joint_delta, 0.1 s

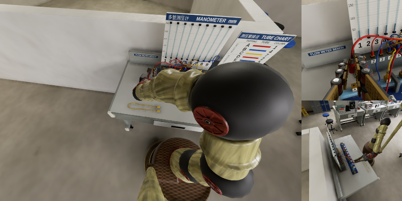R joints -43 1 22 121 -109 55 -30, 588 231 237, 94 -18 -30, -22 -97 -10, 12. Torso joints 84. Base. Camera 40 200 758, 50 5 -87, 10 -100 0

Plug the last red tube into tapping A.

R543561559491299574617488 T499 B500500500
